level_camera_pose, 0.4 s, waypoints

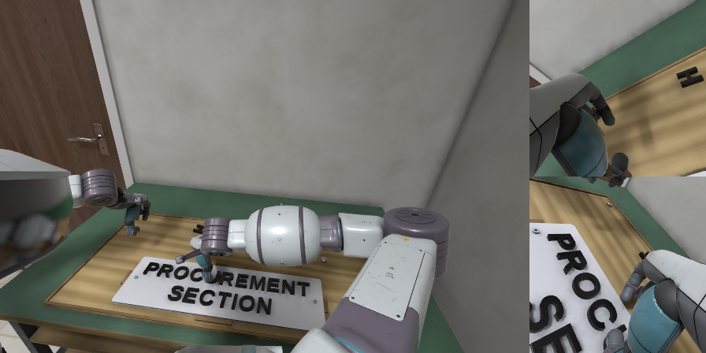R -172 642 566, 0 100 0, -47 0 88, 28, tips 24 24 133, 25 91 135, 9 54 85. L -421 573 688, 0 100 -1, 3 -1 -100, 28, tips 24 -24 133, 25 -91 135, 9 -54 92. Base. Camera 689, 2 46 89, 100 -5 0
R457660392500600500453500588028t500500500i500500500m500500500 L395643422500600499503499400028t500500500i500500500m500500500 B500500500

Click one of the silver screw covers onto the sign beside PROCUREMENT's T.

R486658398500600500420500559028m500500508
